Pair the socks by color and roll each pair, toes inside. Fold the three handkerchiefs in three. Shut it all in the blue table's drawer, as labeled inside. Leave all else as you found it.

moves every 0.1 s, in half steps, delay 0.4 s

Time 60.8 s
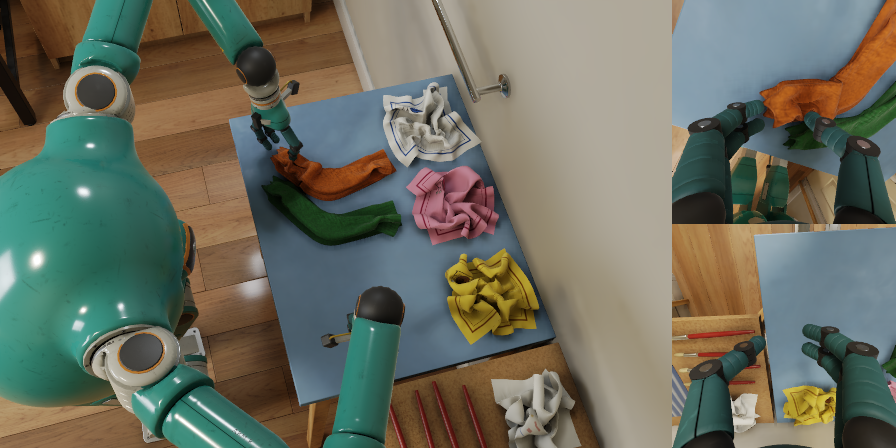C566 R528823332500600500474500596040t500471645i512528647m488528647e506753261 L486842443517597485572477435044t500532646i512470647m488470647e430753500

L501512498503500504500
hold
hold
hold
L503502499t500495500i500504500m500504500
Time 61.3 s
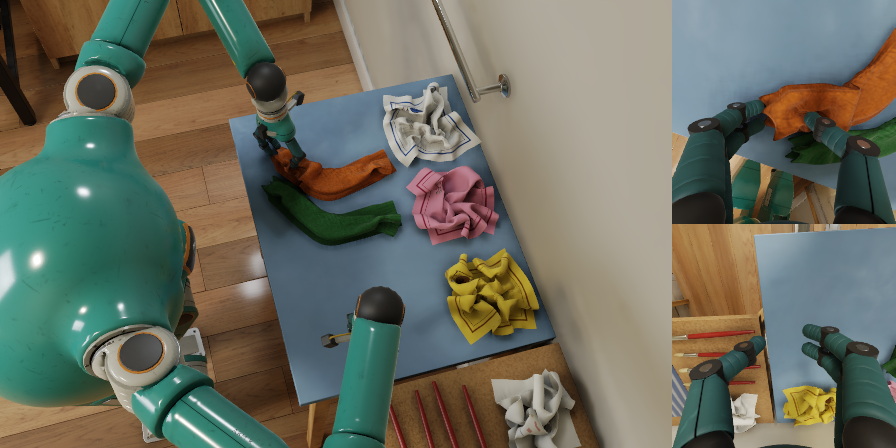C566 R528823332500600500474500596040t500471645i512528647m488528647e506753261 L487847443511599491574486434044t500532646i512470647m488470647e437755499

L504502497i500505500m500505500
L505502496t500495500i500505500m500505500
L505502496t500495500i500505500m500505500
L505502496t500495500i500505500m500505500
L505502496t500495500i500505500m500505500
L506502497t500495500i500505500m500505500
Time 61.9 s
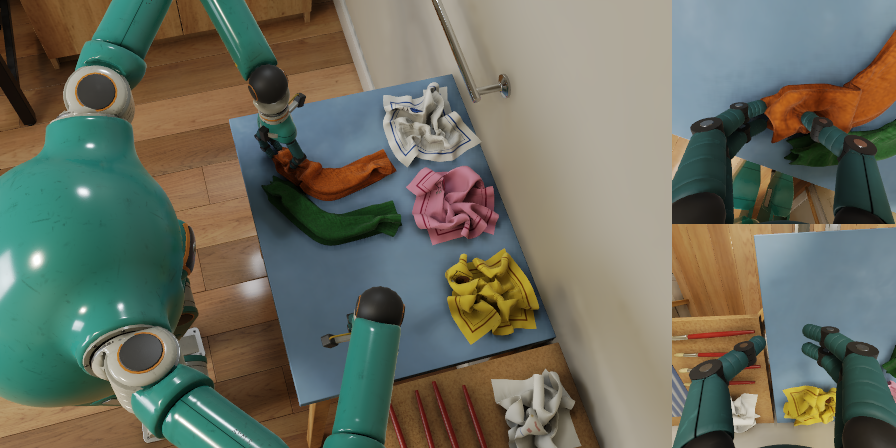C566 R528823332500600500474500596040t500471645i512528647m488528647e506753261 L487847442511599491574486434036t500528646i512474647m488474647e438756499

Lt500495500i500505500m500505500
L504502497t500495500i500505500m500505500
L505502496t500495500i500505500m500505500
L505502496t500495500i500505500m500504500
L505502496t500495500i500505500m500504500
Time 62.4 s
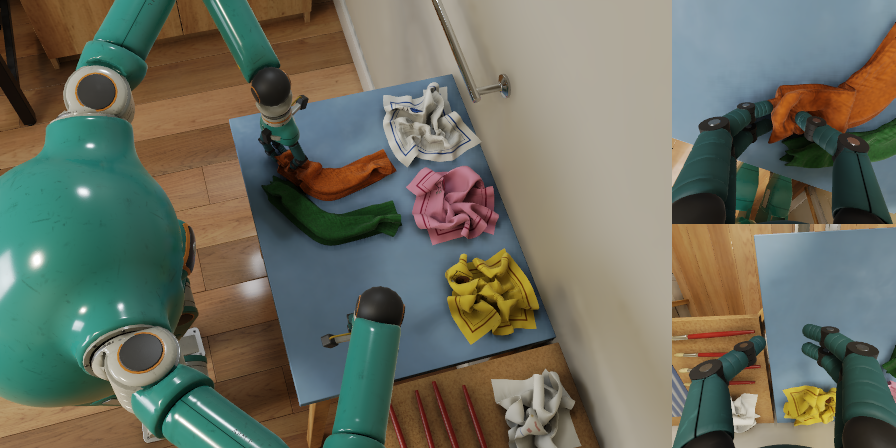C566 R528823332500600500474500596040t500471645i512528647m488528647e506753261 L488848441511599491574486434021t500520646i512481647m488482646e440756498

L505502496t500494500i500505500m500504500
L505502496t500494500i500505500m500504500
L505502496t500494500i500505500m500505500
L505504496t500494499i500506500m500505500
L504504497t500498499i500506499m500505500
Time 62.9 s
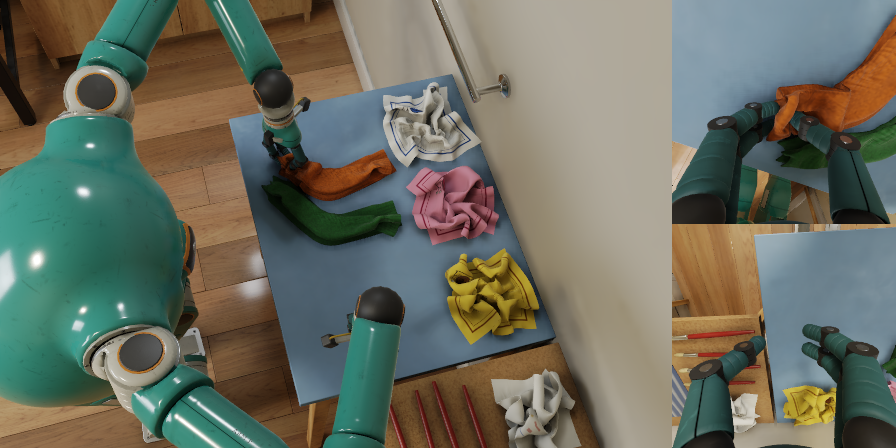C566 R528823332500600500474500596040t500471645i512528647m488528647e506753261 L490848440511599491574486434007t500513646i512488647m488488646e442756497

L504504497i500502499m500506499
L504506497m500507499
Lm500507499
Lt500498499m500507499
Lt500495498i500504499m500504498
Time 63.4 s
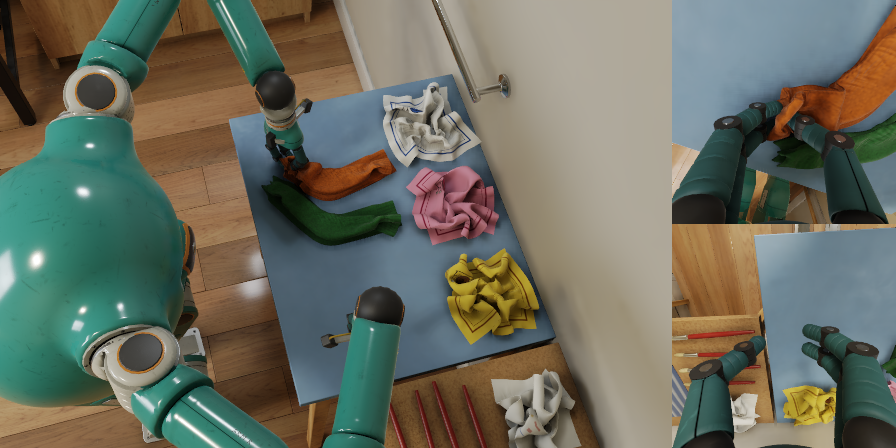C566 R528823332500600500474500596040t500471645i512528647m488528647e506753261 L490848439511599491574486434002t500510646i512491648m488491647e443756497

Lt500490496i500507497m500507496
Lt500485494i500511496m500510495
L500504500t500485493i500511495m500511495
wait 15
L495500504500500500500
L491496509498500499500
L486492513496500495500
L482490515493500492500
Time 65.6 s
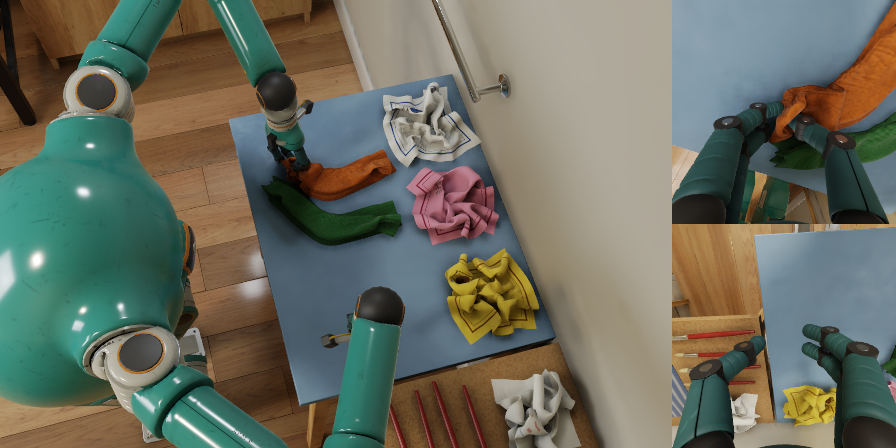C566 R528823332500600500474500596040t500471645i512528647m488528647e506753261 L491848439511599491574485434000t500510646i512492647m488494647e443757497

L480492516495500493500
L479496518496500495500
L478500520
L478500520498500499500
L478500520498500499500
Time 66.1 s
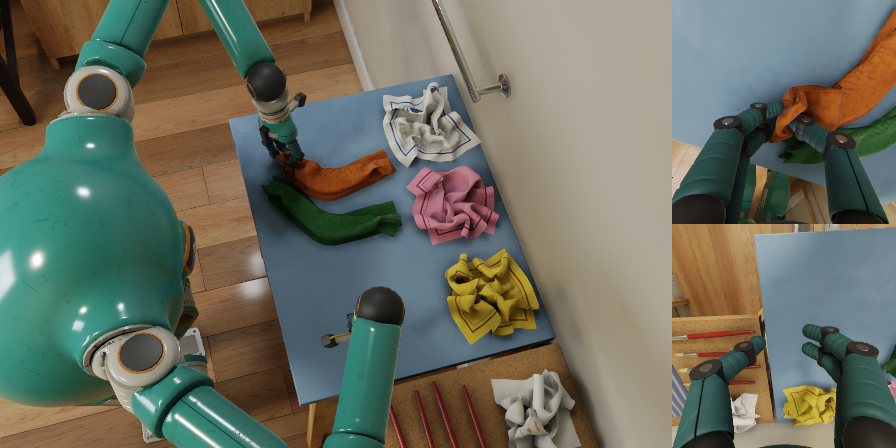C566 R528823332500600500474500596040t500471645i512528647m488528647e506753261 L487846442516598487573479435000t500510646i512492646m488494647e434755500

L477500522499500497500
L477502522499500497500
L478502520498500499500
L479500518498500499500
L480500516498500499500
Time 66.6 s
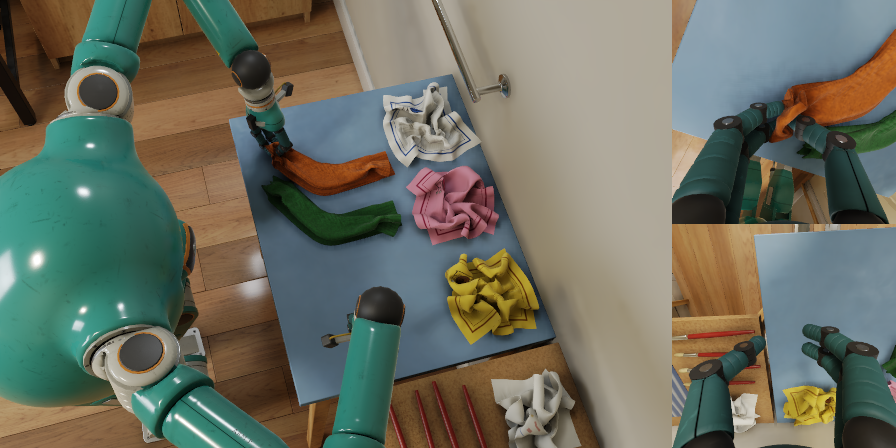C566 R528823332500600500474500596040t500471645i512528647m488528647e506753261 L482846447517597485573477435000t500510646i512492646m488494647e425755502

L486502513498500499500
L491500509
L495500504
hold
hold
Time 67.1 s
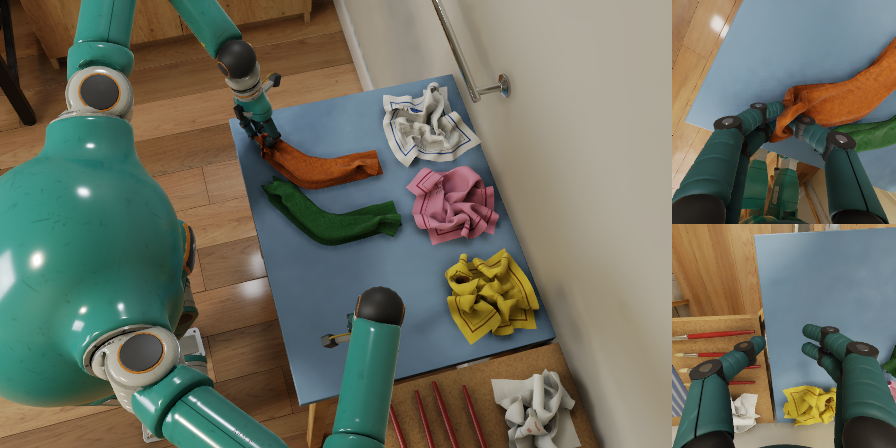C566 R528823332500600500474500596040t500471645i512528647m488528647e506753261 L476846452519597483572474436000t500510646i512492646m488494647e414753502

hold
L503498499503500504500
L504494497507498508500
L505490496511498513500
L506488494515498518500
L507490492518498521500e568494492
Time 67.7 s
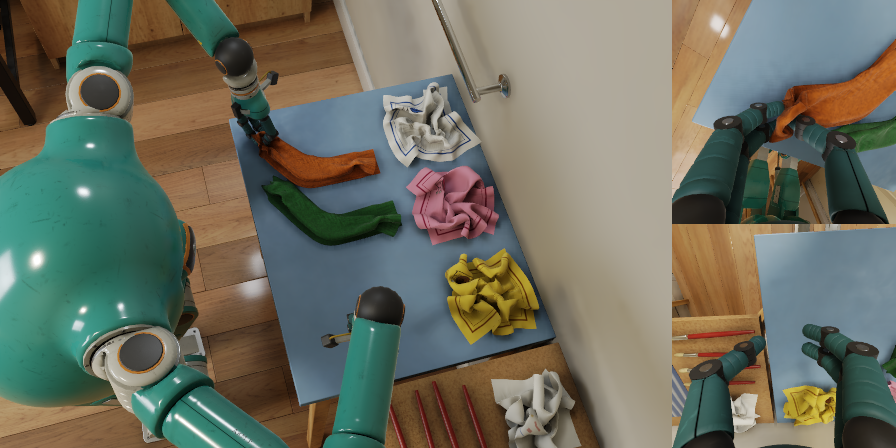C566 R528823332500600500474500596040t500471645i512528647m488528647e506753261 L476846452518597484573476436000t500510646i512492646m488494647e414753502

L508490493520496522500
L508490493520496522500
L509492491517498523500
L510494490517500523500
L511494488519500524500
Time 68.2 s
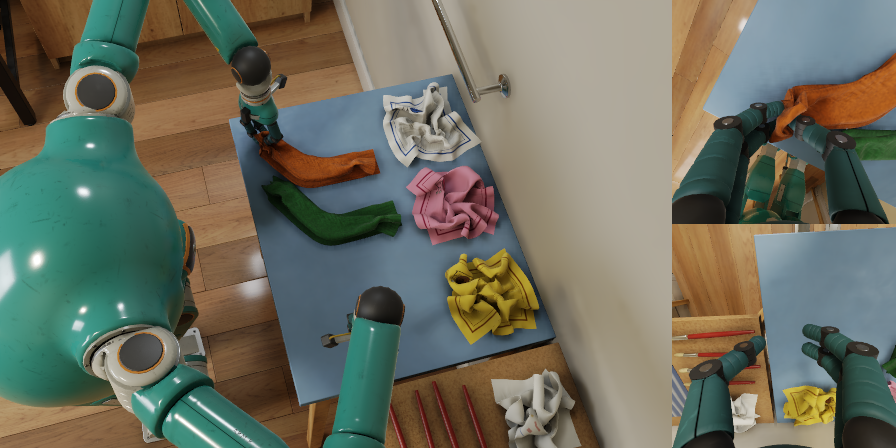C566 R528823332500600500474500596040t500471645i512528647m488528647e506753261 L476844452504600496576495435000t500510646i512492646m488494647e424753501

L514494487520500522500
L515494485520500522500
L515496485519500524500
L516498488519500524500
L516502488517500523500
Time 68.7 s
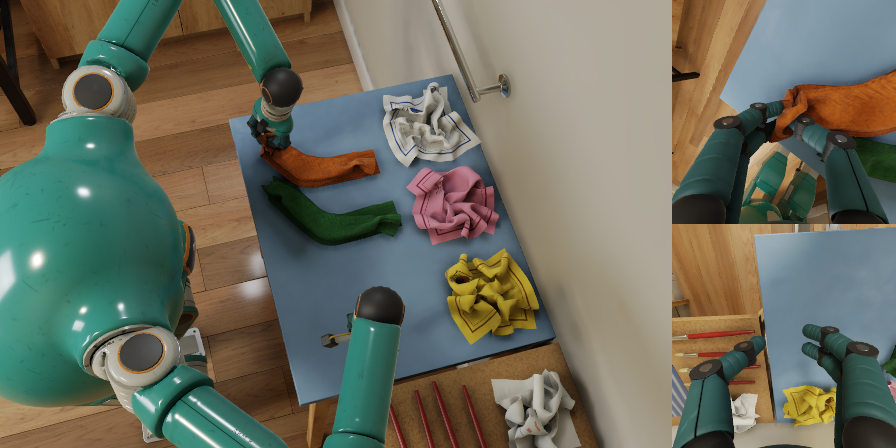C566 R528823332500600500474500596040t500471645i512528647m488528647e506753261 L479841449481597516575525438000t500509645i512492646m488494647e449753493

L515504485518500521500e562510450
L515506485520500522500e563514443
L517508486518500521500
L515510485516500520500
L513508489514500517500
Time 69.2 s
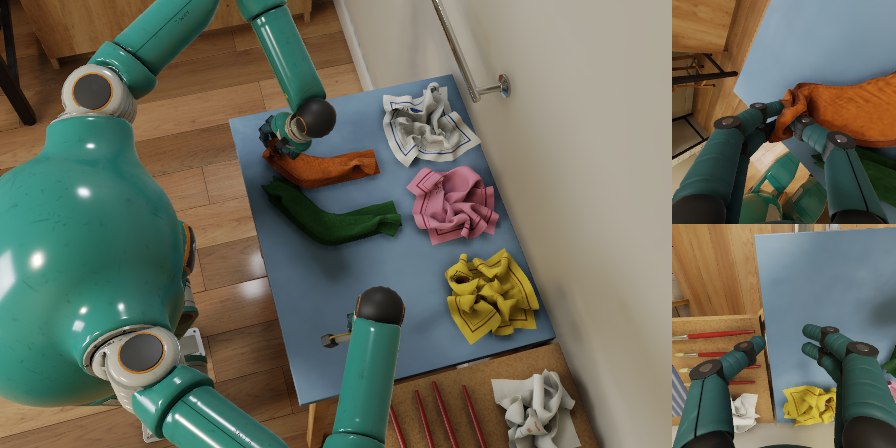C566 R528823332500600500474500596040t500471645i512528647m488528647e506753261 L483841446461586533566551445000t500509645i512492646m488493647e467756481

L509510491511500513500m500512494
L506506494507500508500
hold
hold
L500502500500500500500
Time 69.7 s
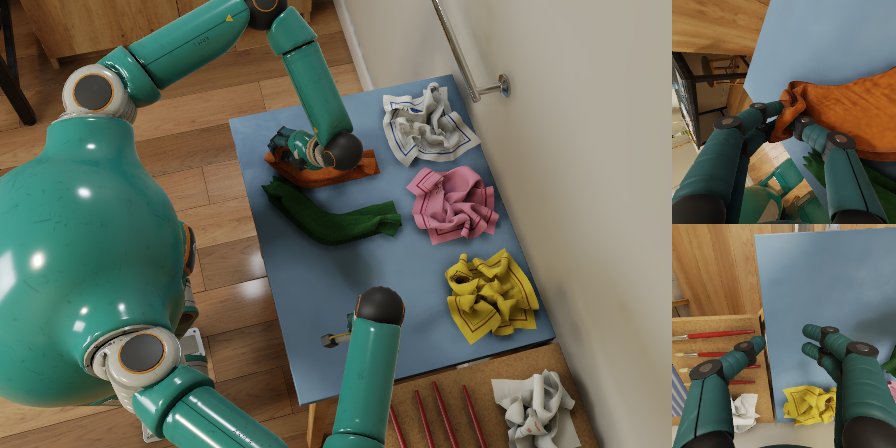C566 R528823332500600500474500596040t500471645i512528647m488528647e506753261 L486842444448573544557568453000t500509645i512492647m488493648e478760470

hold
Li500510496
L503498499496500495500t500496497i500502498m500504497
L503496499491500491500t500511500i500489500m500488499
L505496498485500482500t500521501i500480500m500479499
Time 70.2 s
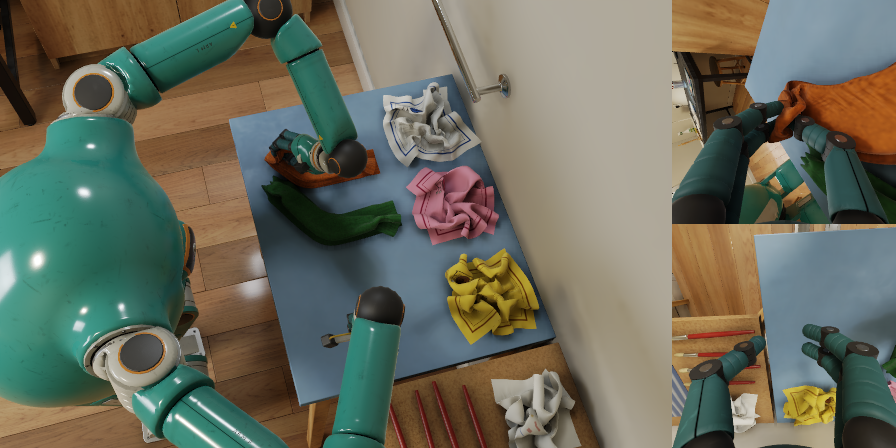C566 R528823332500600500474500596040t500471645i512528647m488528647e506753261 L486843443446571545555570455000t500508645i512492647m488493648e480762467

L506496497479500475500t500522501i500479500m500477500
L506496497477500471500i500487500m500485500
L505496496477500471500t500505500m500494500
L506496497477500471500t500501500
L507498495477500471500
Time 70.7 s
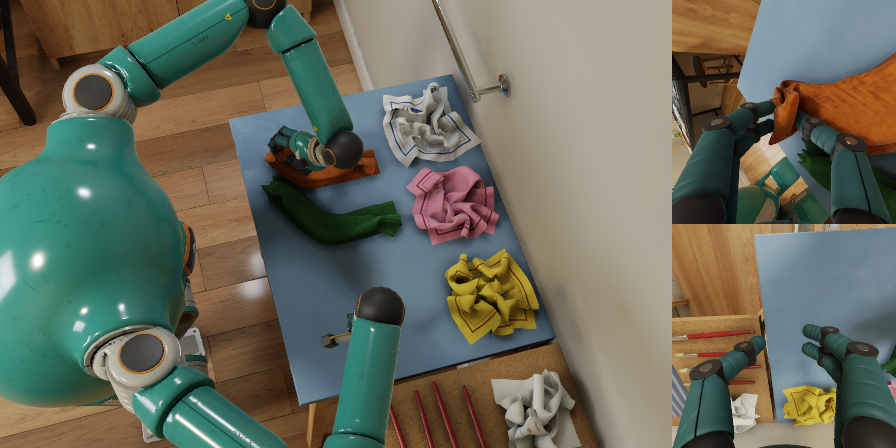C566 R528823332500600500474500596040t500471645i512528647m488528647e506753261 L488843442455582537563558448033t500526646i512475647m488476647e475759473

L506498497477500471500
L506498497477500471500e443486542
L504500497477498471500
L504502497477500471500
L503506499478500474500
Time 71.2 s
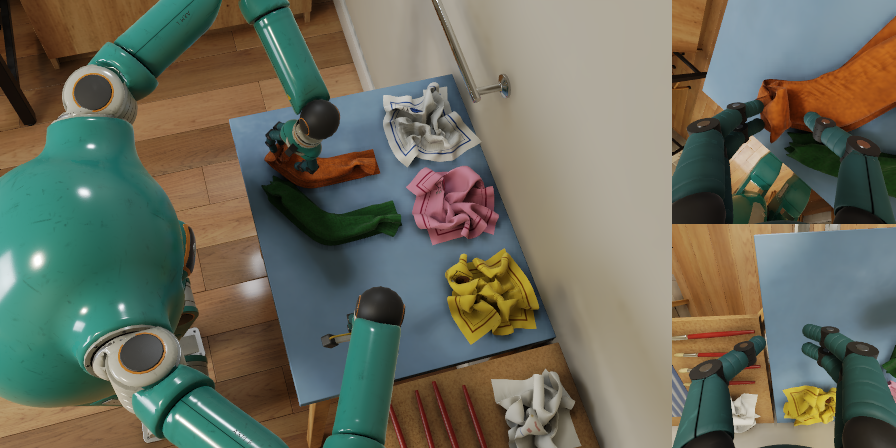C566 R528823332500600500474500596040t500471645i512528647m488528647e506753261 L490842440480596517574527438044t500531645i512470647m488470647e462755485

L504504497479500475500
L501504498482500479500
L501506498486500481500
L502508501488500484500
L499508502491500488500
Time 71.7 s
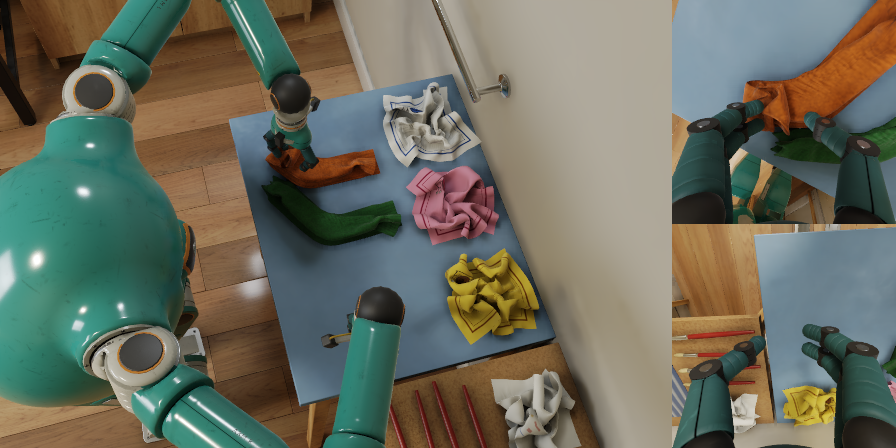C566 R528823332500600500474500596040t500471645i512528647m488528647e506753261 L492843439505600496577494436044t500531645i512470647m488470647e447755495

hold
L500502500498500499500
hold
hold
L500494500
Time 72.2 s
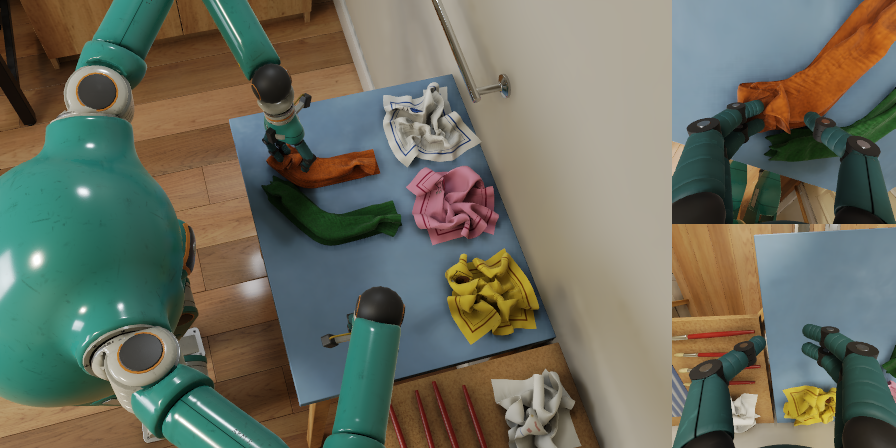C566 R528823332500600500474500596040t500471645i512528647m488528647e506753261 L492844439517598486575478438044t500531645i512470646m488470647e439756498

L499488502
L499480502502500501500
L496474503503500504500
L494474503503500504500
L492478507503500504500
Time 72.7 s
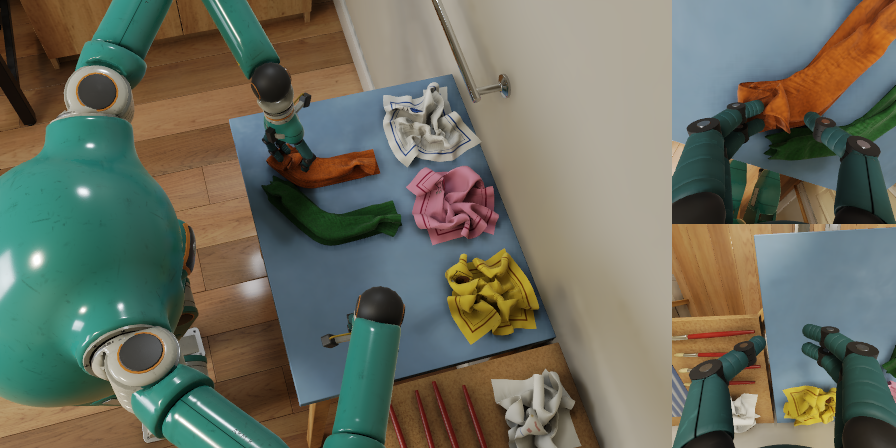C566 R528823332500600500474500596040t500471645i512528647m488528647e506753261 L492843439517598486575478438044t500531645i512470646m488470647e438756499

L492484507503500504500
L494490506
hold
hold
L500500500
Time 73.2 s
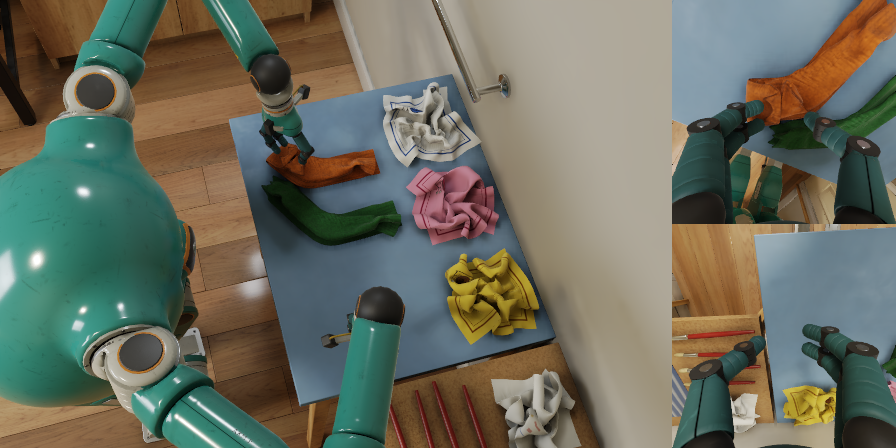C566 R528823332500600500474500596040t500471645i512528647m488528647e506753261 L490837440514598488576482437044t500531645i512470647m488470647e435753499

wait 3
L495502504m500501500
L491506509t500496499i500503499m500503499
L488512514t500499500i500501500m500501500
L486514517
L487518516
L489522512502500501500
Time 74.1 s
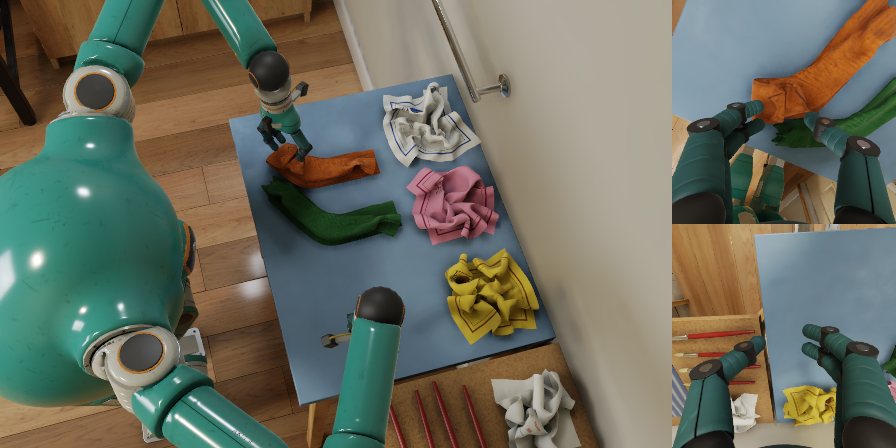C566 R528823332500600500474500596040t500471645i512528647m488528647e506753261 L489837441514598489576482437042t500530645i512470646m488471646e434753499

L493524508
L496524503
L500522500501500503500e515502497
L501522498
L503516499
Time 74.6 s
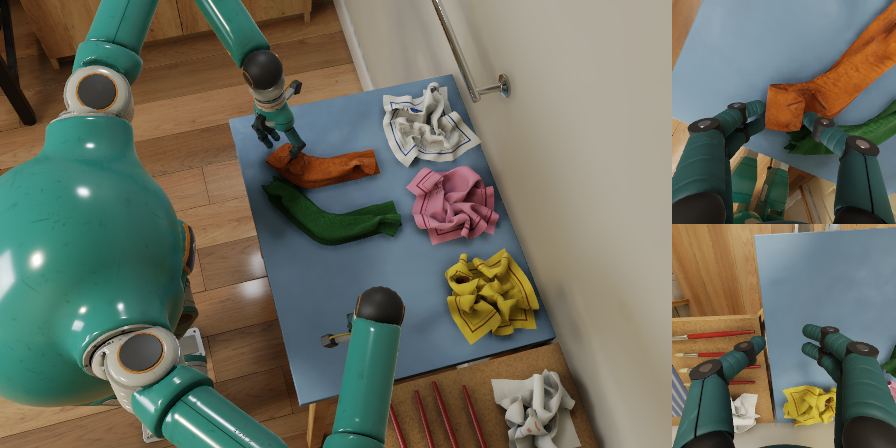C566 R528823332500600500474500596040t500471645i512528647m488528647e506753261 L486842445514598489576483437042t500530645i512471646m488471647e431754500

L500512500
hold
hold
L500502500
hold
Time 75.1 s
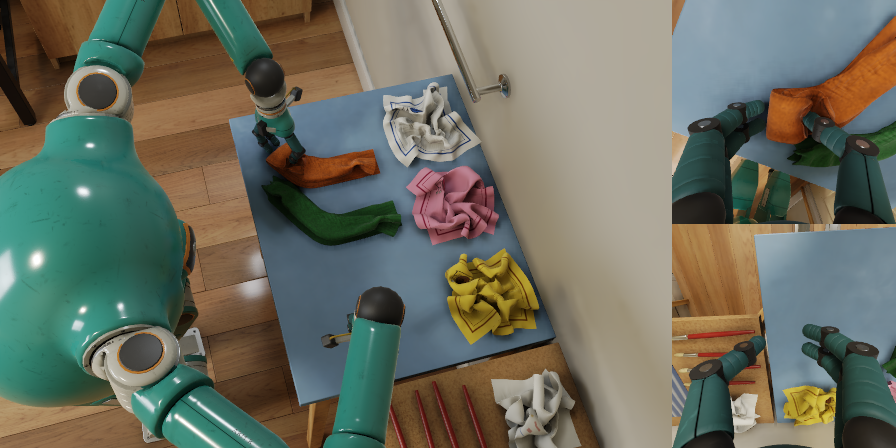C566 R528823332500600500474500596040t500471645i512528647m488528647e506752261 L486847445512599490576484437042t500530645i512471646m488471647e434756500

Lt500496500i500504500m500504500
L501500498t500495500i500505500m500505500
L504500497t500495500
L505500496499500497500t500498500i500501500m500501500
L505500496t500495499i500504499m500504499
L504500497499500497500t500490497i500507498m500508498
L504500497t500487496i500510498m500510498
L501500498498500499500t500490497i500509498m500509498
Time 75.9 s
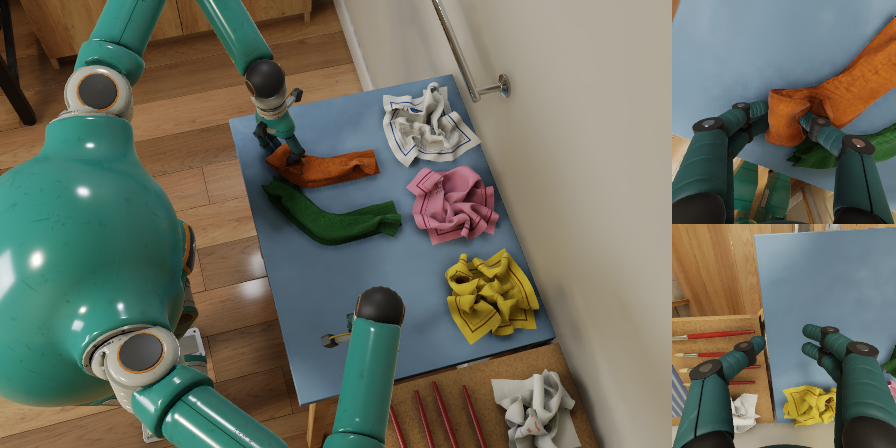C566 R528823332500600500474500596040t500471645i512528647m488528647e506753261 L487847444513599489576483437032t500525645i512475646m488476646e434756500

Lt500495499i500505499m500505499
Lt500500501i500502500m500502500
Lt500502502i500499501m500500501
Lt500503502m500499502
Li500499501m500499501
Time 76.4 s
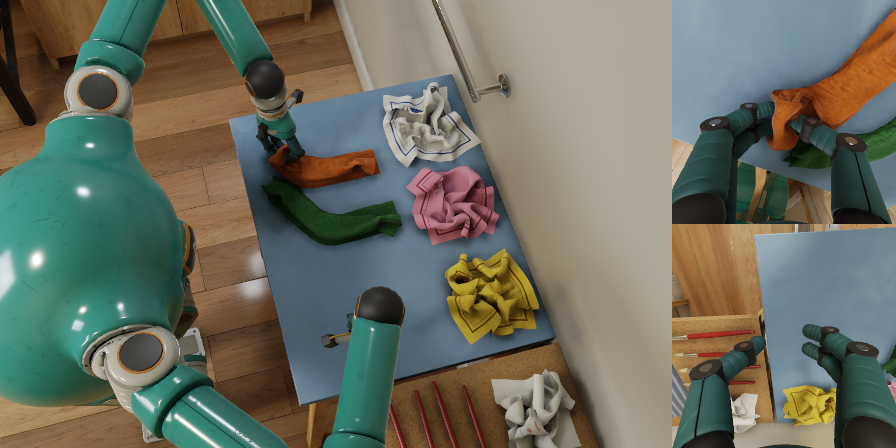C566 R528823332500600500474500596040t500471645i512528647m488528647e506752261 L487847444514598488576482437010t500513642i512485644m488485644e434756500

Li500499501
Lt500501501
hold
L503498499505500507500t500498500i500502500m500502500
L506496497514500517500t500494498i500505499m500505499
L508494493519500524500t500493497i500506498m500506498
L509494491521500528500t500494498i500505499
L509494491523500529500t500496499i500504499m500504499
L509496491525500530500e582496454
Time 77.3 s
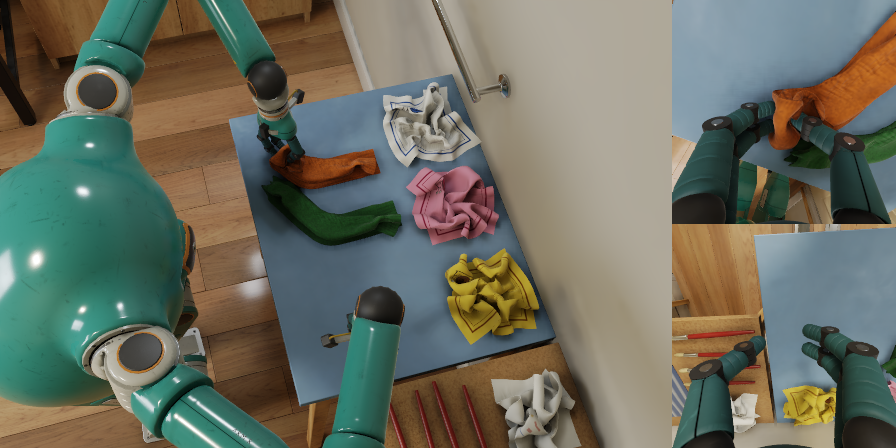C566 R528823332500600500474500596040t500471645i512528647m488528647e506752261 L487847444510599491576486437013t500516645i512484646m488485646e436756499

L509498491523500529500t500496499
L509498491523500529500i500503499m500504499
L509498491523500529500
L508500490522500526500i500504499
L507498492520500522500t500496499
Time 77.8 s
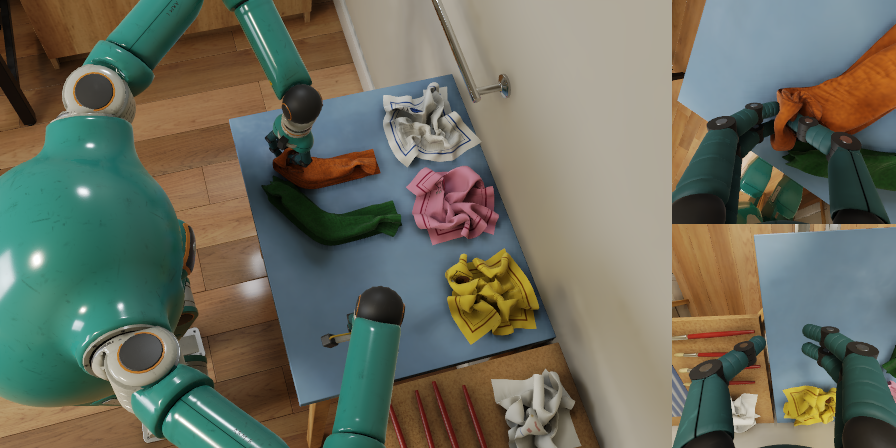C566 R528823332500600500474500596040t500471645i512528647m488528647e506753261 L489846442484598513575520437005t500511643i512489645m488489645e456756490

L506498494516500520500
L506498494514500517500m500504499
L505496496511500513500m500505499
L504496497507500508500i500505499
L501498498503500504500t500496499
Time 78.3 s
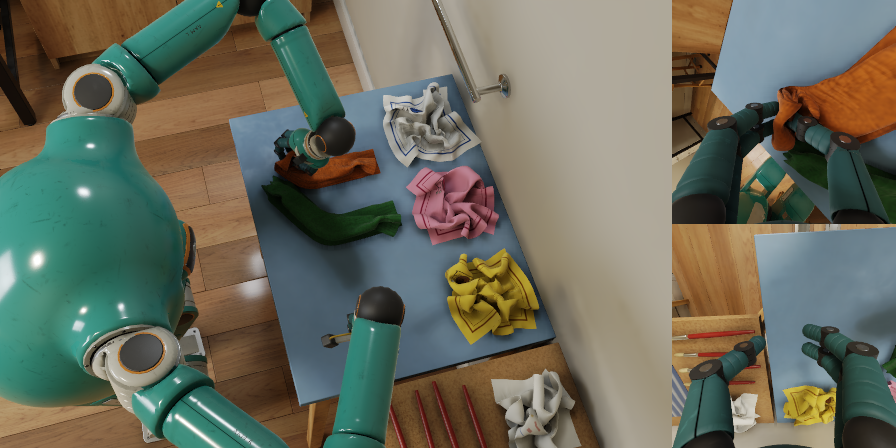C566 R528823332500600500474500596040t500471645i512528647m488528647e506753261 L491845441461586533566551445004t500510644i512489645m488489645e474759474

Lm500505498
Lt500495498i500505498
Lm500506498
L502500501502498501500
L504496500503494504500t500495498
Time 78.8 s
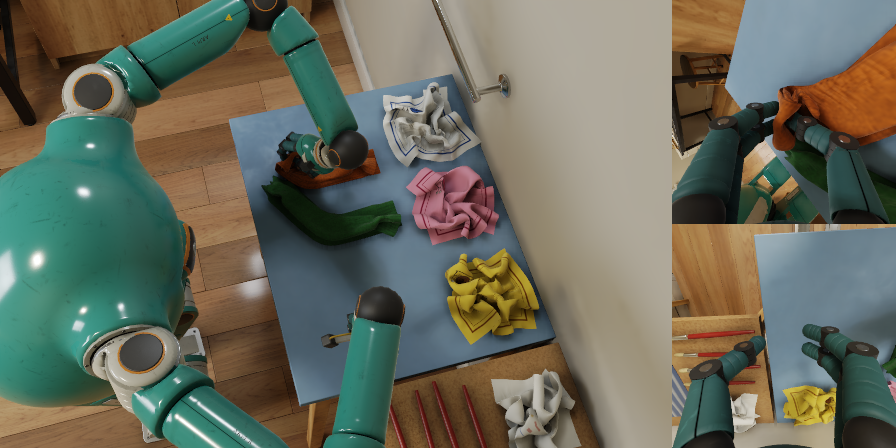C566 R528823332500600500474500596040t500471645i512528647m488528647e506753261 L492844440455581537563559448003t500510644i512489646m488489646e478761470

L509494496502488505500
L513492493503482506500
L515492493505476507500
L520496493505472507500
L519500494503474506500
L516500495503478504500
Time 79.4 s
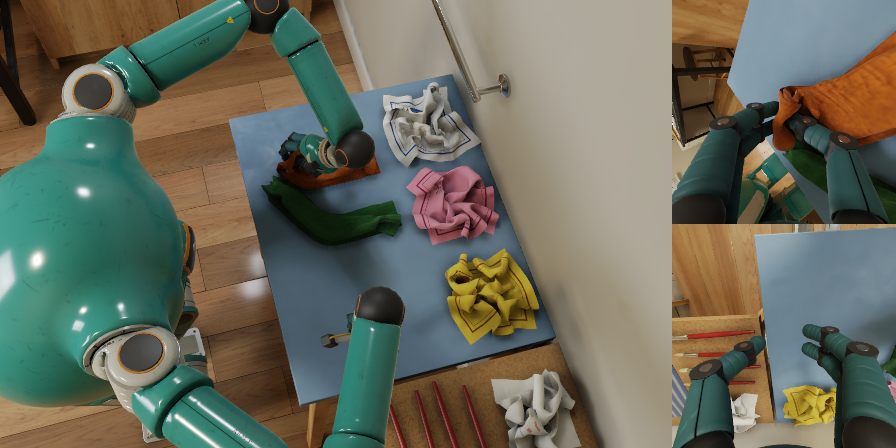C566 R528823332500600500474500596040t500471645i512528647m488528647e506753261 L493843439449579535565562455003t500509644i512489646m488489646e479762468

L513500498503482504500
L510500499501486503500
L505500498502492501500
hold
L500500500500500500500
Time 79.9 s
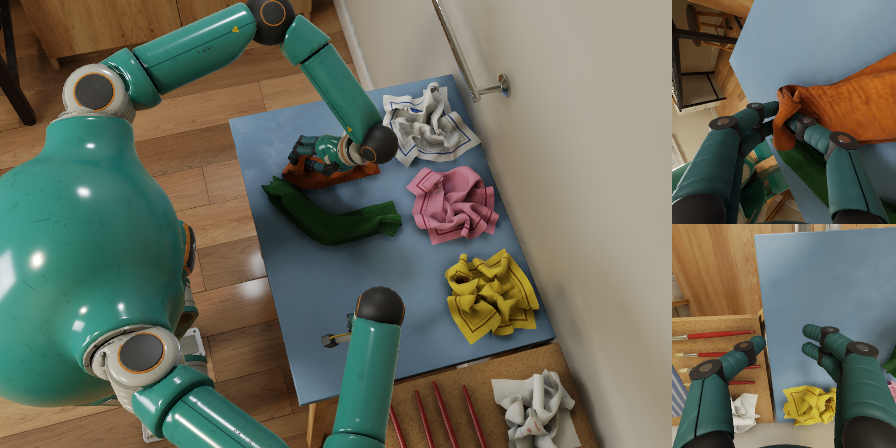C566 R528823332500600500474500596040t500471645i512528647m488528647e506753261 L497842437439575525569566471003t500509644i512489646m488489646e481764465

hold
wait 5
L503500499498500495500m500505498
L503498499495500488500t500502500i500499500m500499499
L504496500493500480500t500514502i500487501m500487501e482474524
L507496499490500472500t500522502i500480501m500480501
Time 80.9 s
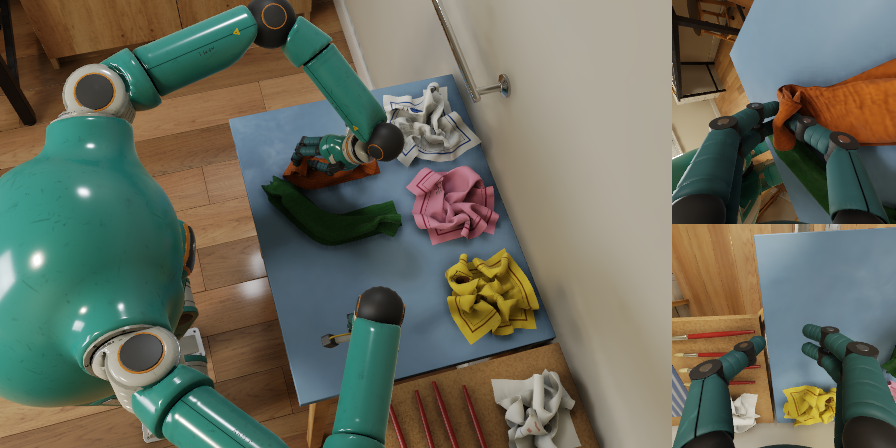C566 R528823332500600500474500596040t500471645i512528647m488528647e506753261 L498842437437574523570567475003t500509644i512489646m488489646e482766464

L508496498489500466500t500520501i500482500m500482500
L509494496487498466500t500512500i500489500
L511496497487498466500
L510496499489500466500m500498500
L508496498490500465500
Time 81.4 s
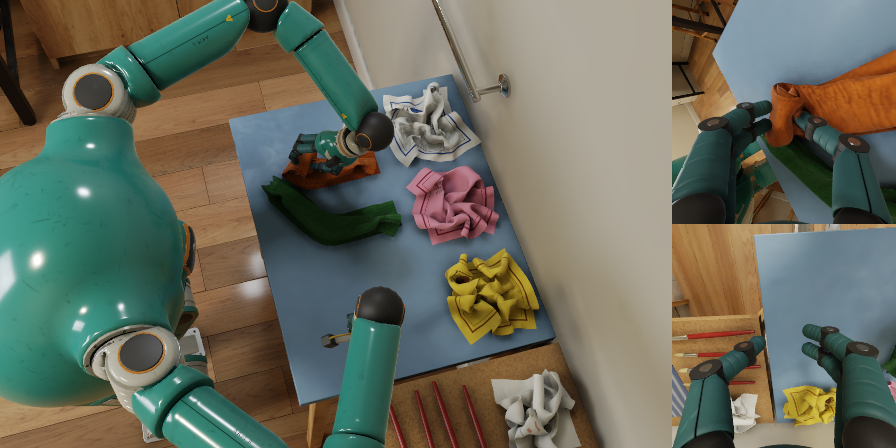C566 R528823332500600500474500596040t500471645i512528647m488528647e506753261 L500841437454587517582549470038t500529646i512473647m488473647e476760472

L509498496488500464500
L508500498489500466500
L507502499489500471500
L505504498490500472500
L504504500491500475500
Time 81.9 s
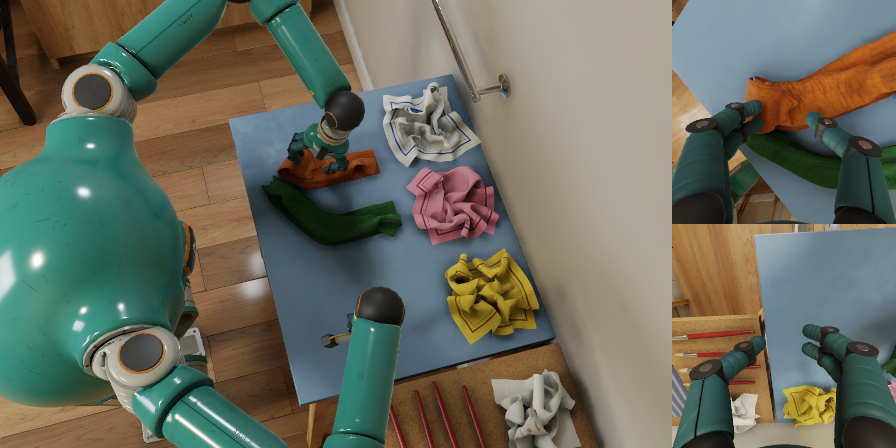C566 R528823332500600500474500596040t500471645i512528647m488528647e506753261 L503841435485599506593516467048t500533646i512468647m488468646e465755483

L504506500492500477500
L503506499493500480500e475498516
L501506498494500485500
L503504499496500491500
L500498500498500495500
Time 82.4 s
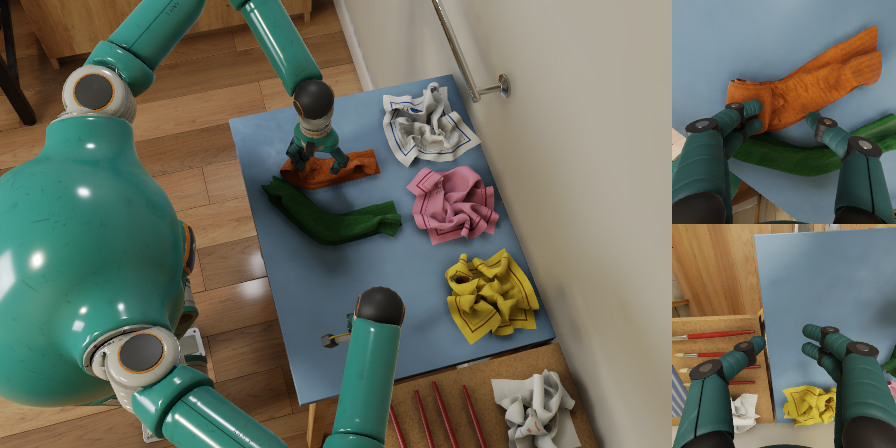C566 R528823332500600500474500596040t500471645i512528647m488528647e506753261 L505842435508600497594491467048t500533646i512468647m488468646e457755489

L499488502
L496478503
L494472503498500499500
L489474503500500500500
L484478505501500503500
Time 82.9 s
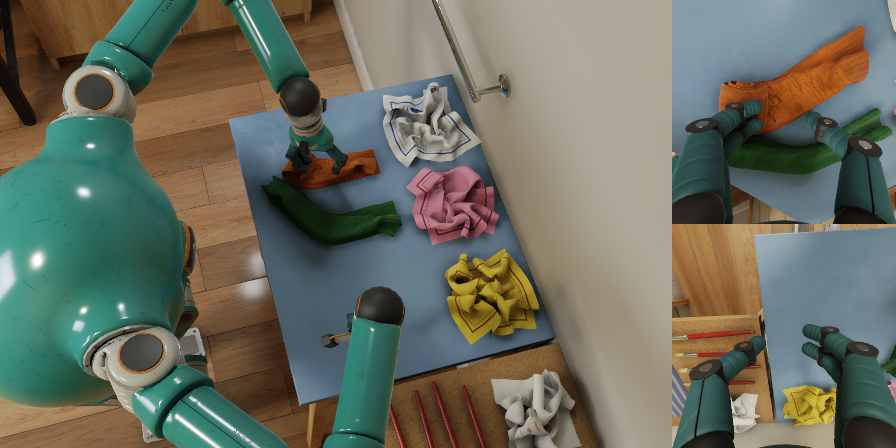C566 R528823332500600500474500596040t500471645i512528647m488528647e506753261 L506841435519598494592480467048t500533646i512468647m488468646e452755492

L484486505502500505500
L488492505
L495496502
L499498502
hold
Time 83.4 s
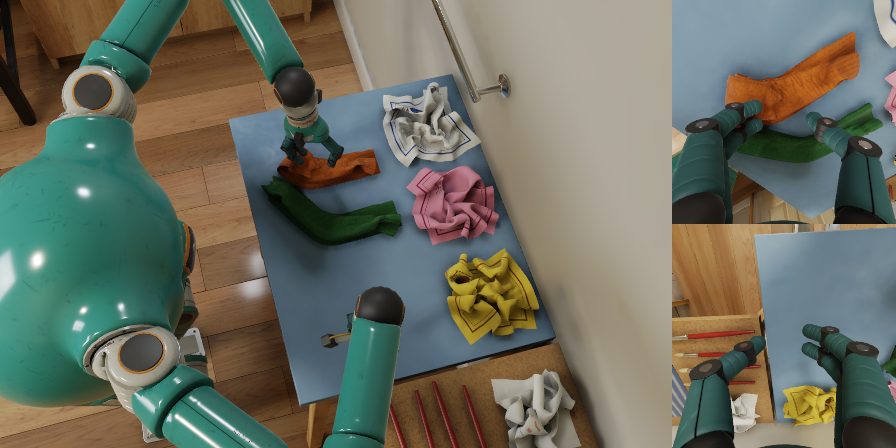C566 R528823332500600500474500596040t500471645i512528647m488528647e506753261 L503835436517598494593482467048t500533646i512468647m488468646e448752493

hold
L496502503501504503500t500504500i500496500m500496500
L491504504503508506500t500507500i500492500m500492500
L485508507504512509500m500493500
L482512508505516512500
L485516507506518515500
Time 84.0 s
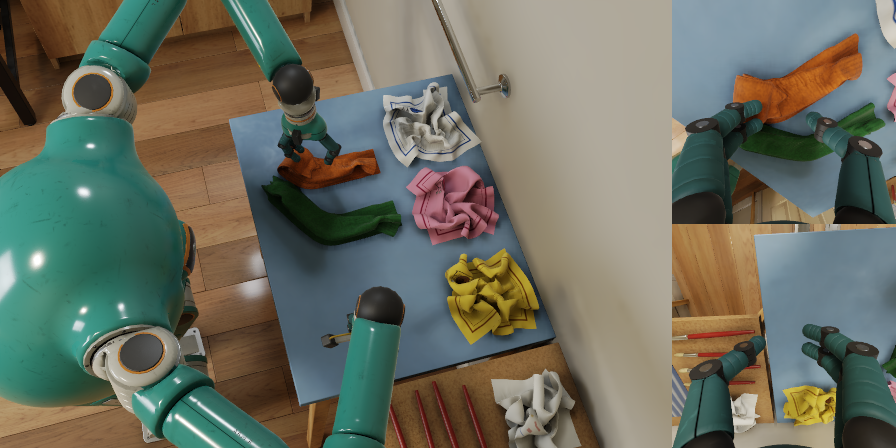C566 R528823332500600500474500596040t500471645i512528647m488528647e506753261 L502835436517598494593482467048t500533646i512468647m488468646e448752494

L490518506507516515500
L496520503507512513500
L498522499504506509500
L500522500503502506500
L500520500504500505500e519502490
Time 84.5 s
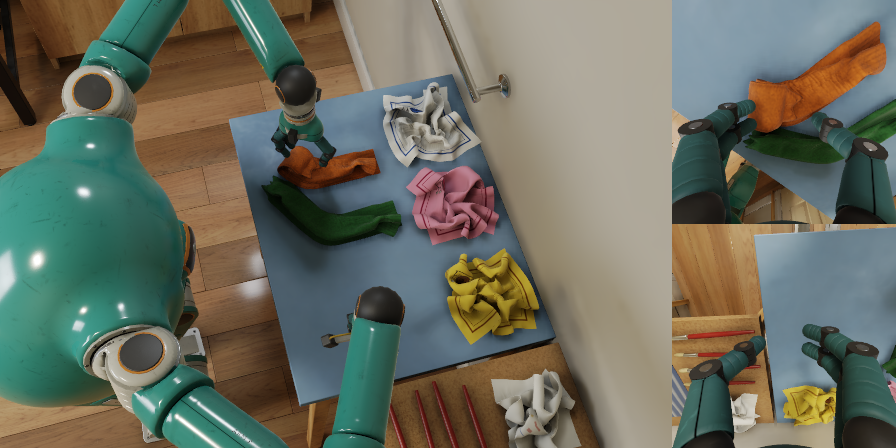C566 R528823332500600500474500596040t500471645i512528647m488528647e506753261 L498837438507600496589492455062t500540646i512461647m488461646e449752493

L503514499503498504500
L503510499501500503500
L500508500501500503500
L500502500
hold
